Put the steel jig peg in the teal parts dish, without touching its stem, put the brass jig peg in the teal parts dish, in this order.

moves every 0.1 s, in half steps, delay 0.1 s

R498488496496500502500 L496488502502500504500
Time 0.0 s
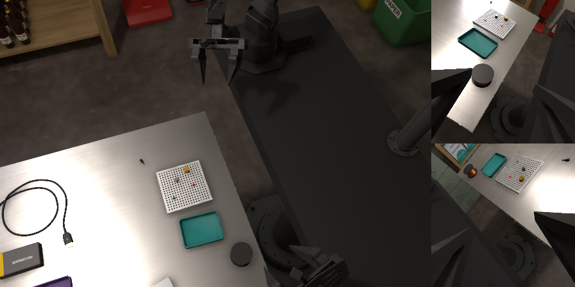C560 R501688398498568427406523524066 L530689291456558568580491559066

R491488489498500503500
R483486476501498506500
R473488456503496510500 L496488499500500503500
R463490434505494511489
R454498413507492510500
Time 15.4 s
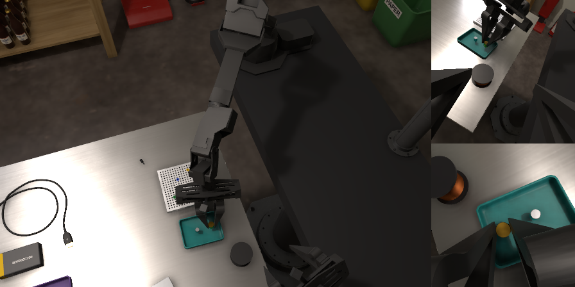C560 R497724318505587451401498486014 L530689291456558568580492559066

hold
hold
hold
hold
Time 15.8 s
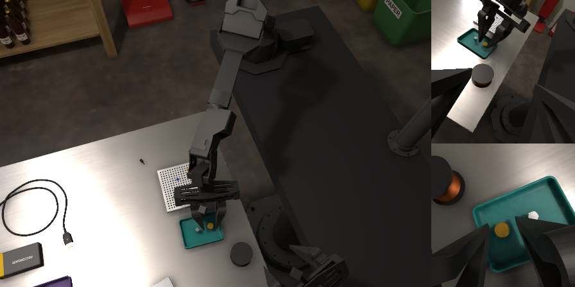C560 R496725317505587451401498486028 L530689291456558568580492559066

hold
R490470490
R487450491492502501500
R487426491490502503504
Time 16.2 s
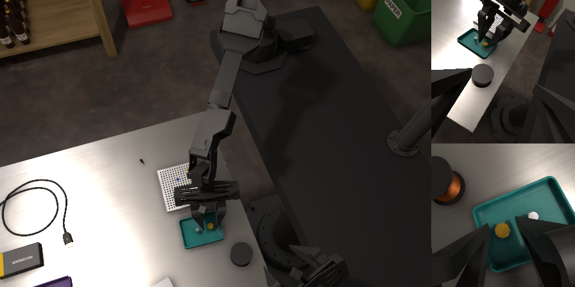C560 R496725317506587451401498486028 L530689291456558568580492559066

R486398495
R484370501488502503517
R487350522488500503500
R487350550488500503513
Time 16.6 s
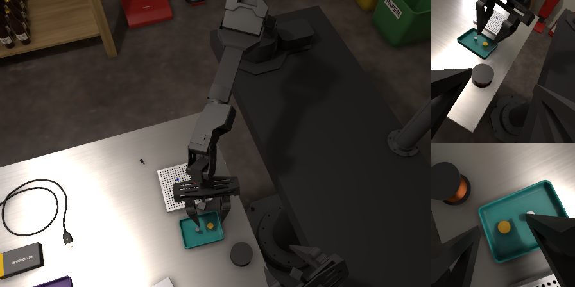C560 R496716319506587452401499485049 L530689291456558568580492559066

R488364568490500503500
R488382572493500503504
R490404559
R493422541
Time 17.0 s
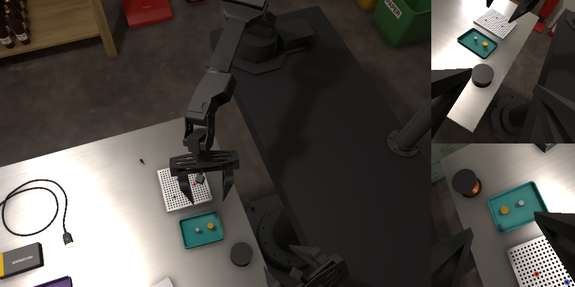C560 R495703329506587451401498485066 L530689291456558568580492559066

R493438524
hold
hold
hold
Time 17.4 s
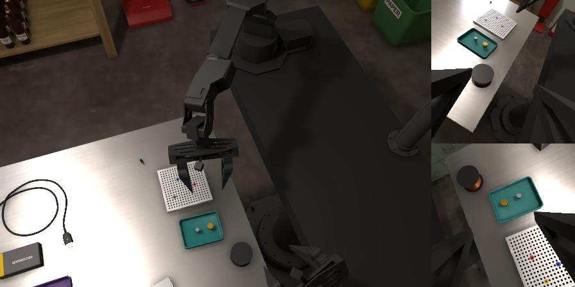C560 R495700332506587452401499485066 L530689291456558568580492559066

hold
hold
hold
hold
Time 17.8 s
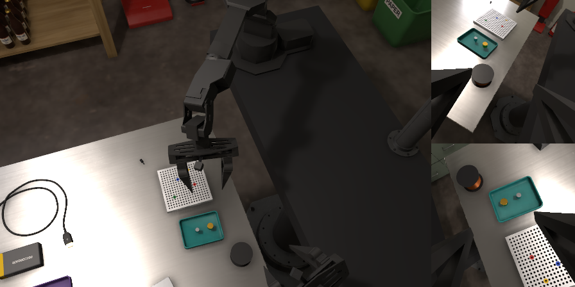C560 R495700332506587452401499485066 L530689291456558568580492559066

hold
hold
hold
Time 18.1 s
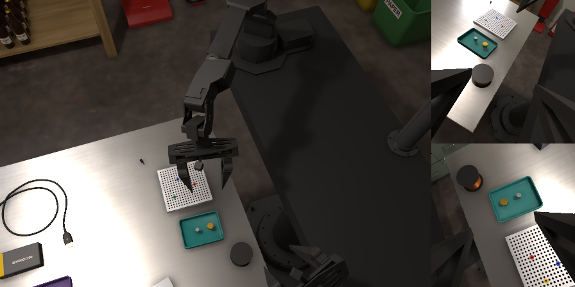C560 R495700332506587452401499485066 L530689291456558568580492559066

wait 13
R496458499
done
